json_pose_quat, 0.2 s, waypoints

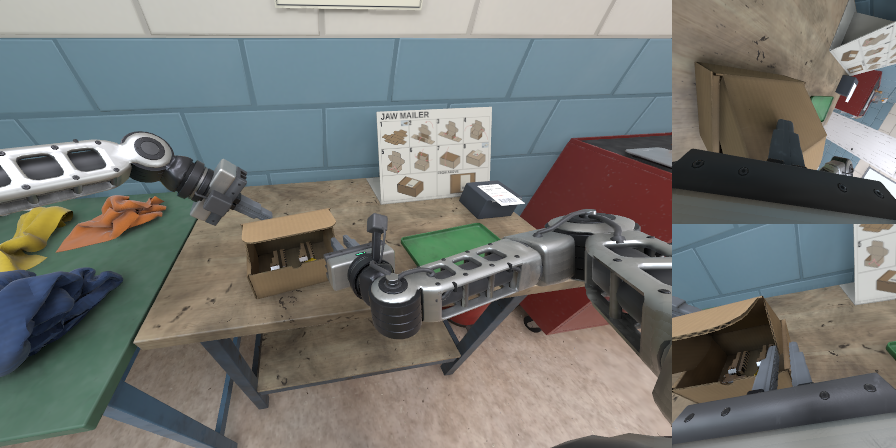R 450 -109 117, 94 9 -34, 10 -100 0, 16. L 523 37 161, 5 -72 -69, 4 -69 72, 0. Base. Head -13 39. Camera 123 -20 445, 75 -18 -63, -23 -97 0
{"right": {"position": [0.450, -0.109, 0.117], "rotation": [0.029, -0.817, -0.039, -0.575], "gripper": 0.016}, "left": {"position": [0.523, 0.037, 0.161], "rotation": [0.392, 0.919, 0.028, 0.013], "gripper": 0.000}, "base": [0.000, 0.000, 0.000], "head": [-0.235, 0.688]}

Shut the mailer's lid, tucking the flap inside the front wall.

{"right": {"position": [0.455, -0.129, 0.123], "rotation": [0.028, -0.837, -0.112, -0.535]}, "left": {"position": [0.522, 0.037, 0.160], "rotation": [0.391, 0.920, 0.028, 0.012]}, "head": [-0.233, 0.687]}
